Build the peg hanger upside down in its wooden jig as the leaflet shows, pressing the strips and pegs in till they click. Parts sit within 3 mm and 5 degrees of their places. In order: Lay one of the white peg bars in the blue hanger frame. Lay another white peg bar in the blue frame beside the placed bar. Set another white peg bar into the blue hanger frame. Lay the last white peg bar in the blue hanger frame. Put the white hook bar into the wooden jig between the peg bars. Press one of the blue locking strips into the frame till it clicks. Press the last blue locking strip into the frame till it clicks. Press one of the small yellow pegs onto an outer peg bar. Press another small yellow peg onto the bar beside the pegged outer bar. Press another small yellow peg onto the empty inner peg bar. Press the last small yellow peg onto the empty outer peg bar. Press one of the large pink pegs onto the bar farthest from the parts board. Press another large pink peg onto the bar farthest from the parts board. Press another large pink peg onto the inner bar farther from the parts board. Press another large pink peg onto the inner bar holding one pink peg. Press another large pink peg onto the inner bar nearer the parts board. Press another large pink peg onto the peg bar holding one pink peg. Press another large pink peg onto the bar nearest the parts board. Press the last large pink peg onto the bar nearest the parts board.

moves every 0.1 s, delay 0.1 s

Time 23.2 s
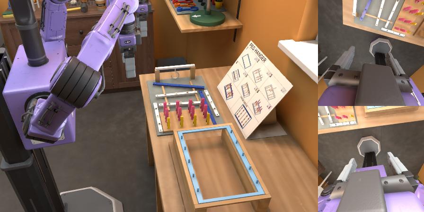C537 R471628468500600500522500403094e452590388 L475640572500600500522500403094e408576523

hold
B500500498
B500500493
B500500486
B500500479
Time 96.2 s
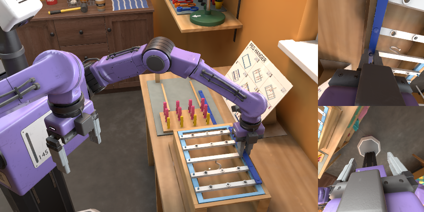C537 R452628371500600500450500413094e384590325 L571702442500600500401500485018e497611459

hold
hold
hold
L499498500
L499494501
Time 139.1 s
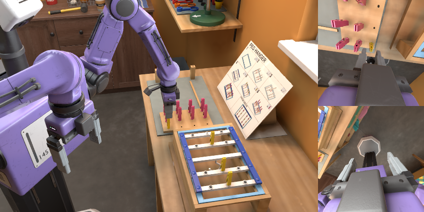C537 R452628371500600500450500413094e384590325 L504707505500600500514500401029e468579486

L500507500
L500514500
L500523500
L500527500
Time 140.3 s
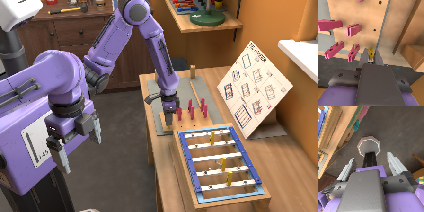C537 R452628371500600500450500413094e384590325 L504718504500600500514500401011e477585491

hold
L500499500
L500495500
L500487500
L501474499
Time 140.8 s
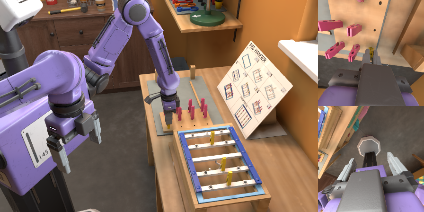C537 R452628371500600500450500413094e384590325 L504717505500600500514500401011e477584490

L503462496
L510451490
L518447483500499500500
L528451474
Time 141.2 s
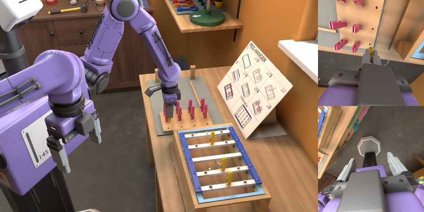C537 R452628371500600500450500413094e384590325 L507703502500600500514500401011e466577483

L536458467
L543468461
L547476457
L549482455e515509474
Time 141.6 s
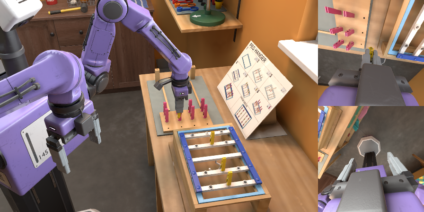C537 R452628371500600500450500413094e384590325 L519692491500600501515501401011e463576473

L549485454e518512475
L547488456
L544491458
L538496465
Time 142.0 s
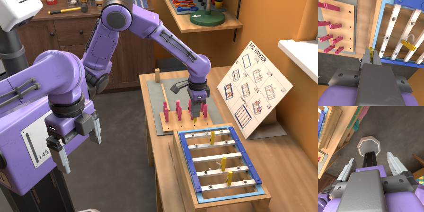C537 R452628371500600500450500413094e384590325 L532688478500600501515501401011e467579467

L530500472
L520505482
L511507490
L504506496
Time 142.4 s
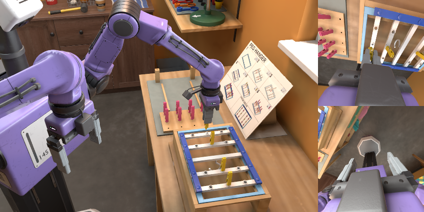C537 R452628371500600500450500413094e384590325 L541688470500600500515501401011e472583463

hold
L500502500
hold
hold
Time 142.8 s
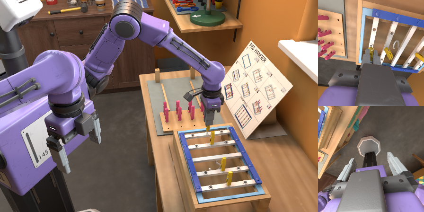C537 R452628371500600500450500413094e384590325 L541689469500600500515500401011e474584463

L500500500
hold
L500501500
L500503500
L500506500
L500509500
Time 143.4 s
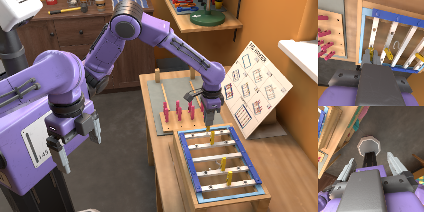C537 R452628371500600500450500413094e384590325 L541690469500600500515500401011e474584463

L500510500
L500511500
L500511500
L500512500
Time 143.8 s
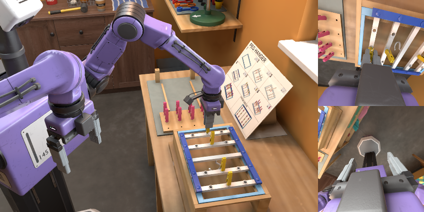C537 R452628371500600500450500413094e384590325 L541693469500600500515500401011e476585463

L500512500
L500515500
L500516500
L500517500
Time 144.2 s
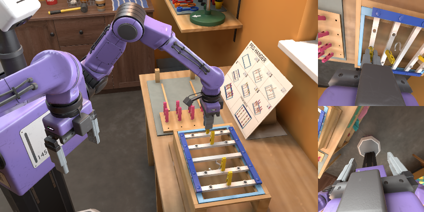C537 R451628371501600500450500413094e384590325 L541693469501600500515500401011e477586462

hold
L500516500
L500509500
L500502501
L500501501
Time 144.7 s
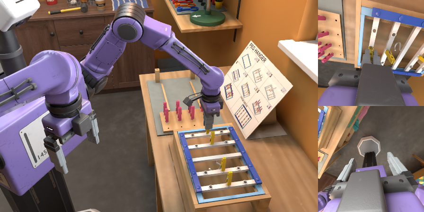C537 R451628371501600500450500413094e384590325 L541694469501600500515500401011e477586462

hold
hold
hold
L500500500
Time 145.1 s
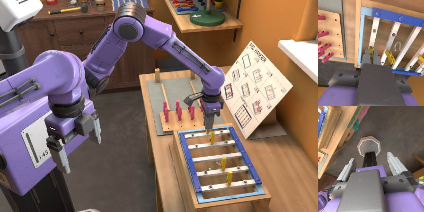C537 R452628371500600500450500413094e384590325 L541693469500600500515500401011e476586463

hold
L500500500500500500518
hold
hold
hold
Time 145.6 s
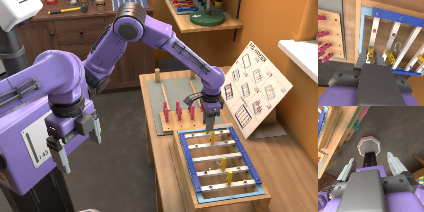C537 R452628371500600500450500413094e384590325 L541694469500600500515500401029e476586463

hold
L500495500
L500488500
L499476502
L498468507
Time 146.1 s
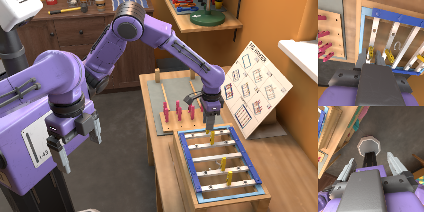C537 R452628371500600500450500413094e384590325 L541692469500600500515500401029e475585463

L496470519
L493479533
L490495547
L489508557
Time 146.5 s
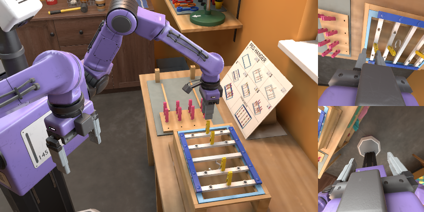C537 R452628371500600500450500413094e384590325 L540683475501600500515500401029e471582466

L487519561e508501527
L486525563
L486527563
L486528563501501500500
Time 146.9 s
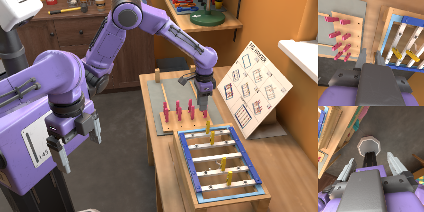C537 R452628371500600500450500413094e384590325 L537688494500600500515499401029e473581475

L487528560
L488528555
L490527546
L492524536
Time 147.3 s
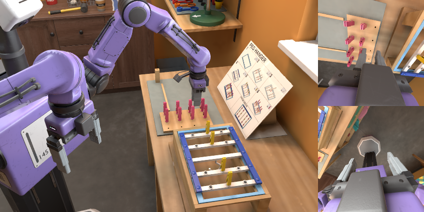C537 R452628371500600500450500413094e384590325 L533697513500600500514500401029e477584486

L495520523
L498515512
L499509505
hold
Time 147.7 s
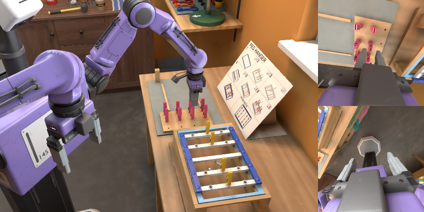C537 R452628371500600500450500413094e384590325 L532704521500600500514500401029e481588493

hold
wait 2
L500504500
L500509500
L500517500
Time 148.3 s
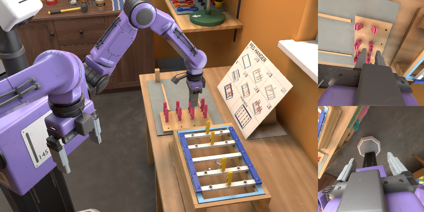C537 R452628371500600500450500413094e384590325 L532705521500600500514500401029e482589493

L500524500
L500526500
L500524500
L500517500
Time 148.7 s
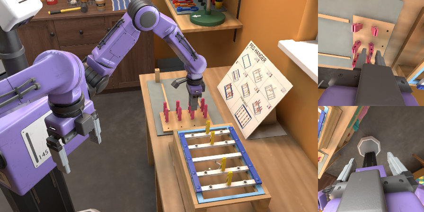C537 R452628371500600500450500413094e384590325 L532711521500600500514500401029e484592494

L500512500
hold
hold
hold
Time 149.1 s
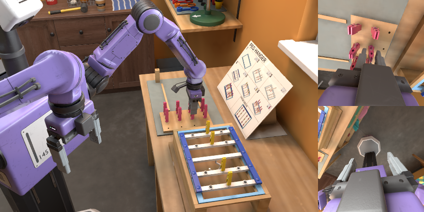C537 R452628371500600500450500413094e384590325 L532715521500600500514500401029e487594496

L500500500500500500472
hold
hold
hold
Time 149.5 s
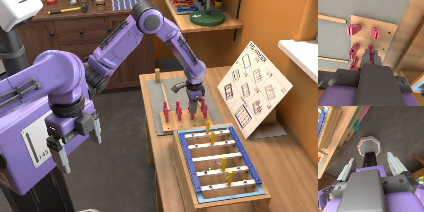C537 R452628371500600500450500413094e384590325 L532716521500600500514500401013e487594496

L500499500
L500494500
L500486500
L500471499
L500457497
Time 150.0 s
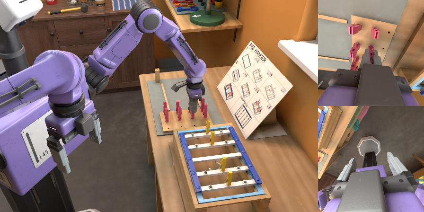C537 R452628371500600500450500413094e384590325 L532713521500600500514500401013e486594495

L501444494
L502436489
L505433482
L508434475
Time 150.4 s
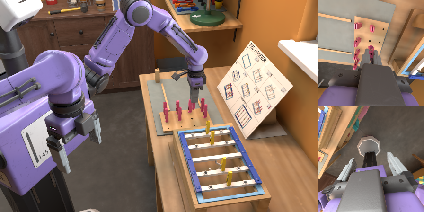C537 R452628371500600500450500413094e384590325 L533696519501600500514500401013e478586491

L511440465
L514447456
L517457447
L519466440
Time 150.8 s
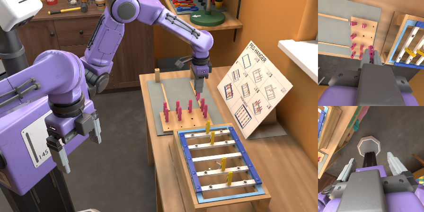C537 R452628371500600500450500413094e384590325 L536678508501600501514501401013e469579482

L520477436
L521486433
L522492431
L522496430499499500500e509510468
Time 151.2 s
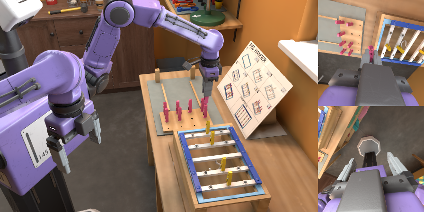C537 R452628371500600500450500413094e384590325 L543670485500600501514501401013e468579470

L522498430
L522498430
L522499430
L522499430
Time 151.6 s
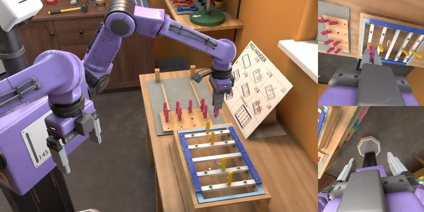C537 R452628371500600500450500413094e384590325 L548669465500600501515501401013e470582462

L521499430
L521499430
L522501430
L522504431
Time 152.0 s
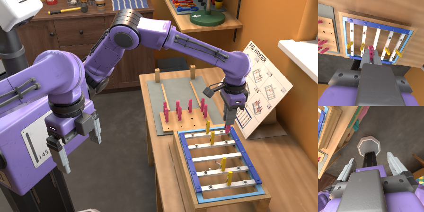C537 R452628371500600500450500413094e384590325 L555668443500600501515501401013e475588454

L522510432
L521516434
L519525440
L516532449
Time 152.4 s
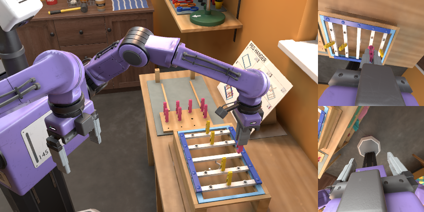C537 R452628371500600500450500413094e384590325 L562673419500600501515501401013e484602445

L512537463
L508536477
L504530489
L502521496
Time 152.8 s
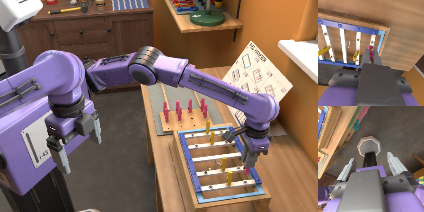C537 R452628371500600500450500413094e384590325 L565683410500600500515500401013e488611442

L500512499
L500506500
hold
hold
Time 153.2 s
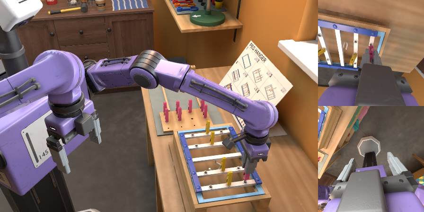C537 R452628371500600500450500413094e384590325 L565687409500600500515500401013e489613441

hold
L501501500
L501503500
L501506500
L501508501
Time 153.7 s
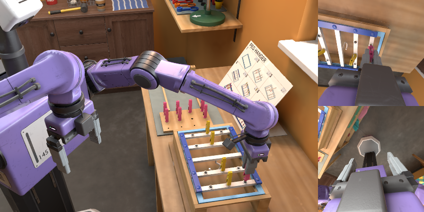C537 R452628371500600500450500413094e384590325 L565687409500600500515500401013e489614441

L500510501
L500511501
L500512500
L500512500
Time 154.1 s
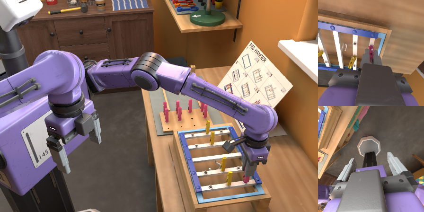C537 R452628371500600500450500413094e384590325 L565690410500600500515500401013e490615441

L500512500
L500515500
L500517500
L500517499
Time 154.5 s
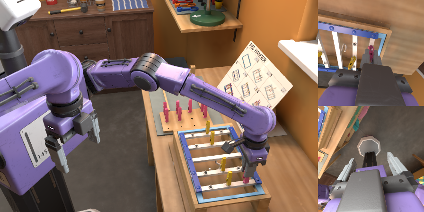C537 R451628371501600500450500413094e384590325 L565691410501600500515500401013e490616441

hold
L500516500
L500509500e499503496
L500501500
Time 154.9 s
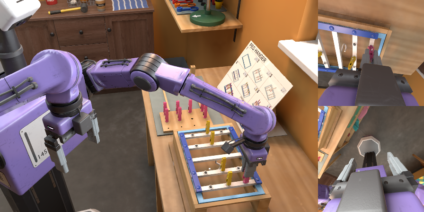C537 R451628371501600500450500413094e384590325 L565691410501600500515500401013e490616441

L500500500
hold
L500499500
hold
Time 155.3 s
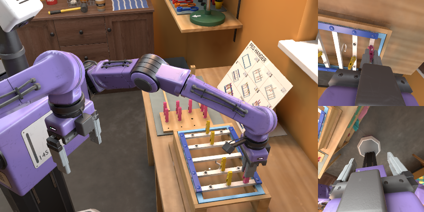C537 R452628371500600500450500413094e384590325 L565691410500600500515500401013e490616440

hold
hold
hold
L500500500500500500515
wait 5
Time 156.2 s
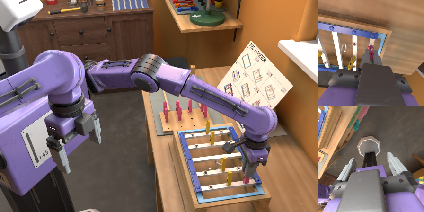C537 R452628371500600500450500413094e384590325 L565691410500600500515500401028e490616440

L499499500
L499493500
L499485500
L497474505
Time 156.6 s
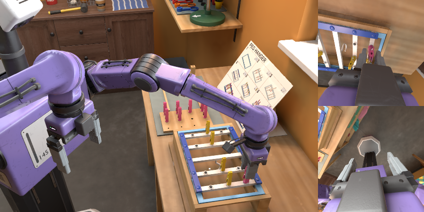C537 R452628371500600500450500413094e384590325 L565690410500600500515500401028e489615441

L494466512
L487466529
L479471545
L472481558
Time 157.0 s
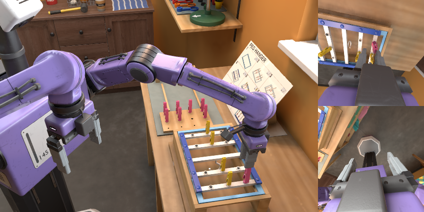C537 R452628371500600500450500413094e384590325 L563681414501600500515500401028e487609442

L468490565e469455516
L467497568e471461517
L467501570
L467504570
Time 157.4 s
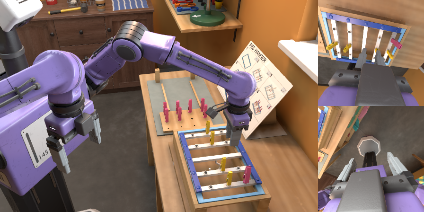C537 R452628371500600500450500413094e384590325 L554677434501600500515500401028e478594447

L466506571
L466507570
L466507570
L467507570
